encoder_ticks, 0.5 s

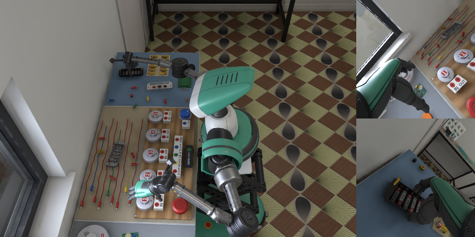R joints 85 49 -70 37 42 -77 75, 600 -628 25, -1 0 -100, 11 -99 0, 54, tips 15 11 124, 23 80 125, 7 80 125, -9 40 61, -20 39 55. L joints 100 110 -60 128 105 -78 7, 359 375 245, 0 0 -100, -97 26 0, 96, tips 15 12 123, 21 -106 124, 4 -106 125, -13 -107 122, -28 -104 102. Torso joints 218. Base. Camera 144 1052 1563, 6 -64 -77, -100 -6 -4
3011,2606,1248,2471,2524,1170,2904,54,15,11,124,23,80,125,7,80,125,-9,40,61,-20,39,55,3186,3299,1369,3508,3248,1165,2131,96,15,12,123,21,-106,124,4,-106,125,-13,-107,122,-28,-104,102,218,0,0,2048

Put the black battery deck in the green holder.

2999,2811,1291,2790,2572,1098,2853,39,16,34,121,22,68,124,6,68,122,-10,41,57,-21,40,52,3187,3300,1369,3509,3249,1165,2130,96,15,12,123,21,-106,124,4,-106,125,-13,-107,122,-28,-104,102,218,0,0,2048
